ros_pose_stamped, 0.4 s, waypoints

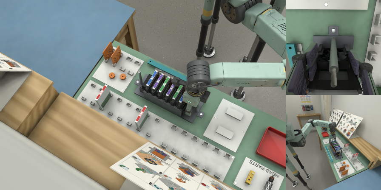R 610 -42 58, 0 0 -100, 99 -14 0, 59. Base. Camera 1029 35 1146, -33 -22 -92, -39 92 -9
pose: {position: {x: 0.6101, y: -0.0418, z: 0.0583}, orientation: {x: 0.756, y: 0.654, z: -0.001, w: 0.001}}
gripper: {position: 0.0589}
base: {forward: 0.0000, left: 0.0000, turn_left: 0.000}

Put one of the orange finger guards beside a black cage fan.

pose: {position: {x: 0.6102, y: -0.0420, z: 0.0564}, orientation: {x: 0.757, y: 0.654, z: -0.001, w: 0.000}}
gripper: {position: 0.0739}
base: {forward: -0.0001, left: 0.0000, turn_left: 0.000}
